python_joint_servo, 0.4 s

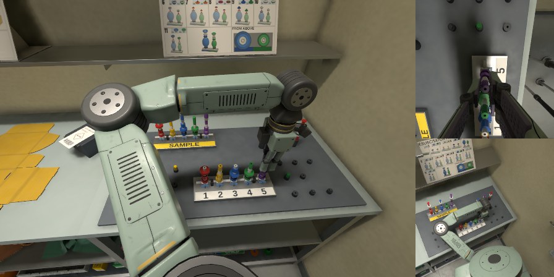R joints -39 109 77 119 67 91 1, 588 -167 121, 0 0 -100, -99 -11 0, 13. Torso joints 560. Base. Camera 239 3 536, 74 3 -67, 4 -100 0
arm.servo_j([-0.679, 1.906, 1.345, 2.081, 1.172, 1.597, 0.017])
arm.gripper.move(0.013)
torso.move(0.560)
base.move(0.000, 0.000, 0.000)

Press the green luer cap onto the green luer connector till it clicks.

arm.servo_j([-0.679, 1.910, 1.339, 2.077, 1.166, 1.601, 0.019])
arm.gripper.move(0.021)
